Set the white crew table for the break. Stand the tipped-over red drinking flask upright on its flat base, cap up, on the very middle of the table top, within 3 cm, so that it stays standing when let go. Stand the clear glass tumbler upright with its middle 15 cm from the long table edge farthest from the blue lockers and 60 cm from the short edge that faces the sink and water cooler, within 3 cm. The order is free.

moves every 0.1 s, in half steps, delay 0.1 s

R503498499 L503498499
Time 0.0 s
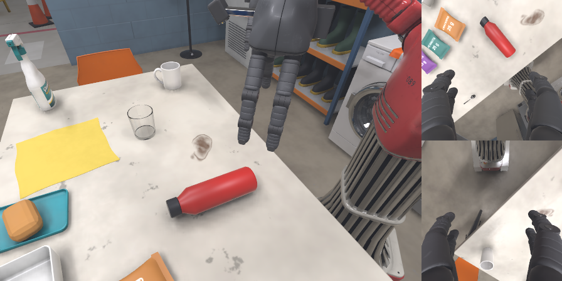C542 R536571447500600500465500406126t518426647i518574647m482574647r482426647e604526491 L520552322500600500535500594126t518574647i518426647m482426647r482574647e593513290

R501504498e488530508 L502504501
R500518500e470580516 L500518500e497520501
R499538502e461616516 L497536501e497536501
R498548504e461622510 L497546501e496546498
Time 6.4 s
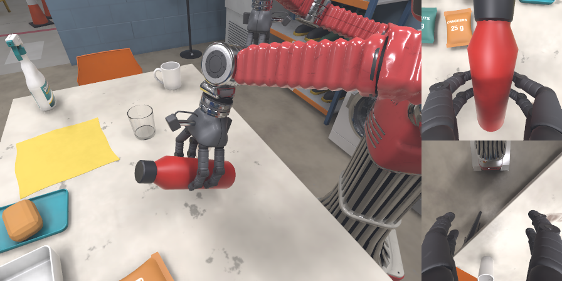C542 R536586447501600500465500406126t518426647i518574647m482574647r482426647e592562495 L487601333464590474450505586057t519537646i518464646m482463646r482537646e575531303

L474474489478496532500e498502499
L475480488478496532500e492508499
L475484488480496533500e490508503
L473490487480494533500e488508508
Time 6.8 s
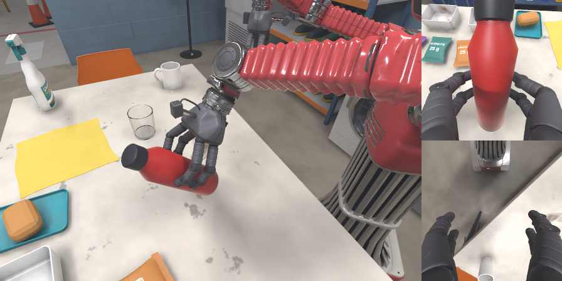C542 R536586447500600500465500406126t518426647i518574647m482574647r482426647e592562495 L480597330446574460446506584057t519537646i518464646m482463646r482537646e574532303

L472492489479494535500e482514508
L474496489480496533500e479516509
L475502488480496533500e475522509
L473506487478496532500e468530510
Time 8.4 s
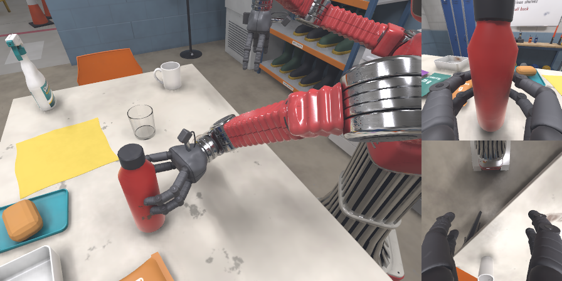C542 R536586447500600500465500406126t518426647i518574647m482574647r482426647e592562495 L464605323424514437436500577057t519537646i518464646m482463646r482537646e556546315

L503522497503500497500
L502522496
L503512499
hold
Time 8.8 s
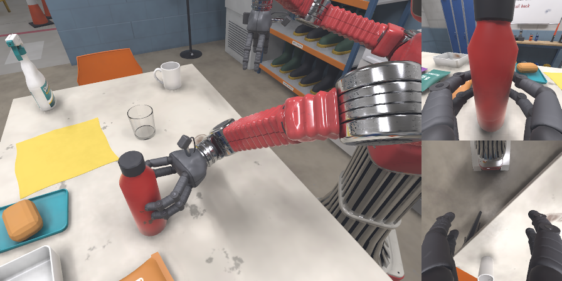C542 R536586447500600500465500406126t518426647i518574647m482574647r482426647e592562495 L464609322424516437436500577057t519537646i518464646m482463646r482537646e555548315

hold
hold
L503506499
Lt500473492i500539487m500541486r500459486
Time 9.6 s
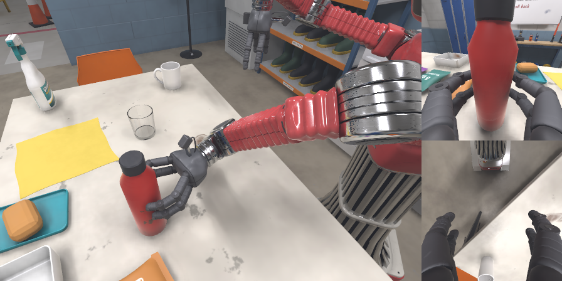C542 R536586447500600500465500406126t518426647i518574647m482574647r482426647e592562495 L464609322424516437436500577061t519539646i518462647m482461647r482539647e555548315

L502500496t500500499i500500499m500500499
L503496499t500502500i500498500m500498500r500502500
L503494499t500506500i500493500m500494500r500506500
Lt500510500i500489500m500490500r500510500
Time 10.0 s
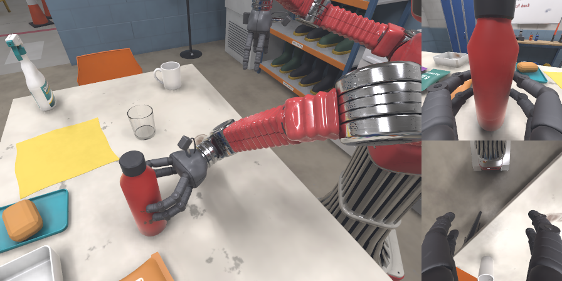C542 R536586447500600500465500406126t518426647i518574647m482574647r482426647e592562495 L464609322424516437436500577066t519542646i518459647m482458647r482542646e556548315

L506494502t500510500i500489500m500490500r500510500
L510494506t500506500i500493500m500494500r500506500
L518492514
L530488523e503494499
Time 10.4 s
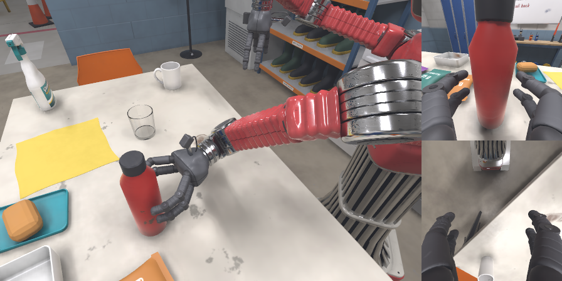C542 R536586447500600500465500406126t518426647i518574647m482574647r482426647e592562495 L466609324424516437436500577086t519551646i518449647m482450646r482550646e556547315

L551478540e505500487
L565470553e508494490
L564468550e507484503
L552470541
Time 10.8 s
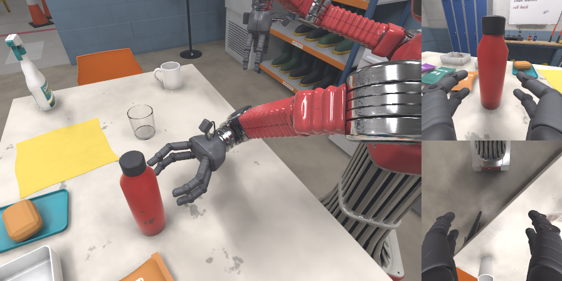C542 R536586447501600500465500406126t518426647i518574647m482574647r482426647e592562495 L478604333424517437437500577086t519551646i518449647m482449646r482551646e558545314

L531478524
hold
hold
hold
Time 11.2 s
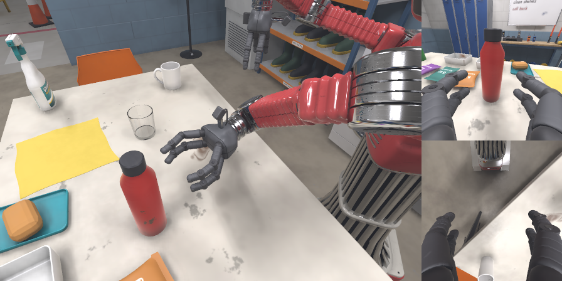C542 R536586447500600500465500406126t518426647i518574647m482574647r482426647e592562495 L482602336424516437436500577086t519551646i518449647m482449646r482551646e558543315

L496496526501506498500
L491494553500514496500t500503500i500496500m500496500r500504500
L489492569501522492500t500506500i500494500m500494500r500506500e493508506
L487492575503530488500e497512490
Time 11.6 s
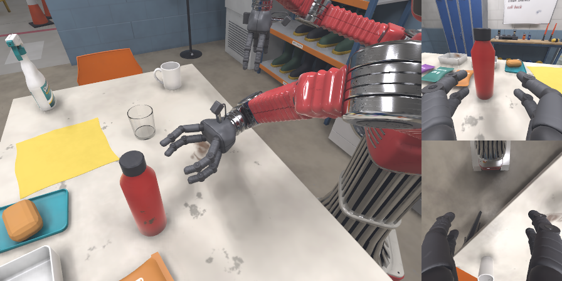C542 R536586447500600500465500406126t518426647i518574647m482574647r482426647e593562495 L480601347419519445444502583092t519554646i518446647m482446647r482554647e557543318

L487490568503534488500e505500489
L490488567503536488500e508492490
L491490565503536488500
L488490560503536488500
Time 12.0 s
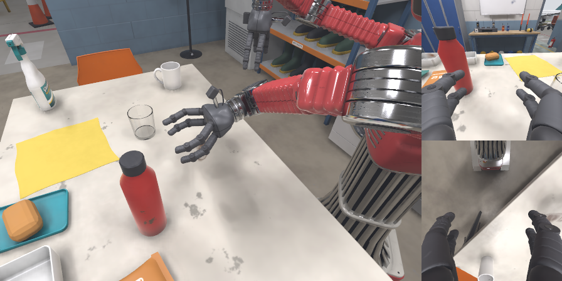C542 R536586447500600500465500406126t518426647i518574647m482574647r482426647e593562495 L476600362410528467467504594097t519557646i518443647m482444647r482556646e558542316

L488492556503536488500
L489492558503536488500
L487492557503536488500
L485494557503536488500
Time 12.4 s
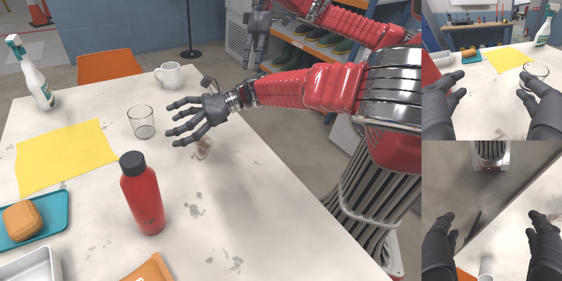C542 R536586447500600500465500406126t518426647i518574647m482574647r482426647e593562495 L473599376407537493494505600097t519557646i518443647m482444647r482556646e560541313

L484494554503534488500
L482496553503534488500
L478498558501536487500e490522494
L475504557501534487500e485526500
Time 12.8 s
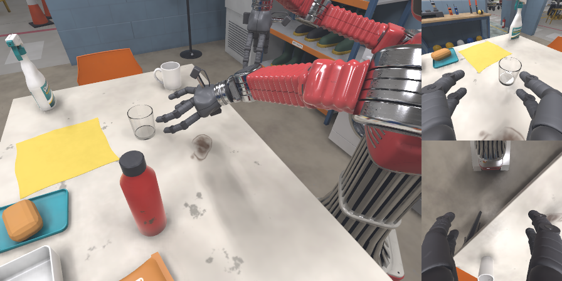C542 R536586447500600500465500406126t518426647i518574647m482574647r482426647e593562495 L469599389413546517520503598097t519557646i518443647m482444647r482556646e559543313

L468508547502528490500e483518515
L467510538502520494500e484510524
L480506522503510497500
L496500505
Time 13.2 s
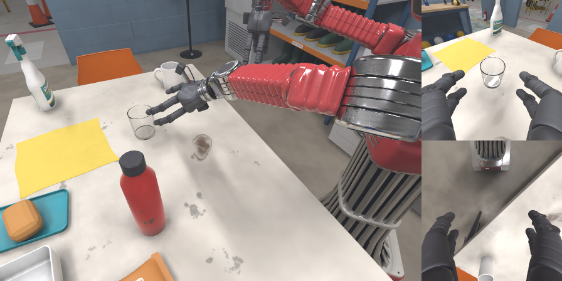C542 R536586447500600500465500406126t518426647i518574647m482574647r482426647e593562495 L463602398419550530535500594097t519557646i518443647m482444647r482556646e556545317

L503496499500500500500
hold
hold
L493524501
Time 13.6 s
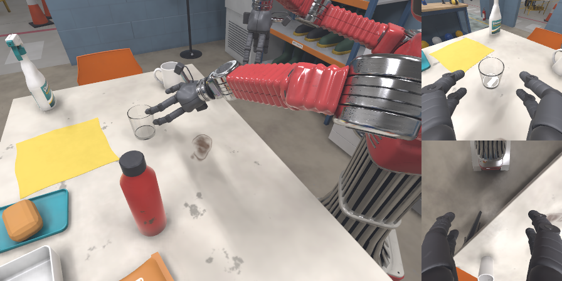C542 R536586447500600500465500406126t518426647i518574647m482574647r482426647e593562495 L463602398419550530535500594097t519557646i518443647m482444647r482556646e556545317

L482548506t500498500i500501500m500501500r500499500
L456554517
L434548525
L433540527i500501500
